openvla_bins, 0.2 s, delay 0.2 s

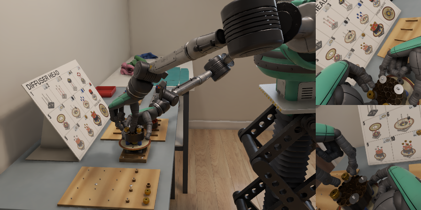R -76 109 936, -7 77 -63, -100 -2 9, 44, tips 18 7 125, 16 88 126, 6 44 72, -10 41 64, -21 39 58. L -99 71 881, 3 94 33, 82 17 -54, 21, tips 15 -29 124, 24 -64 125, 6 -65 125, -10 -40 65, -22 -40 59. Base. Camera 1296, -2 -94 -34

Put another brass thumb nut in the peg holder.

128 128 128 128 128 128 117 128 128 128 128 128 128 128 128 128 128 128 128 128 128 128 128 128 129 130 172 144 56 128 128 128 128 128 128 128 128 128 128 128 128 128 129 129 128 128 128
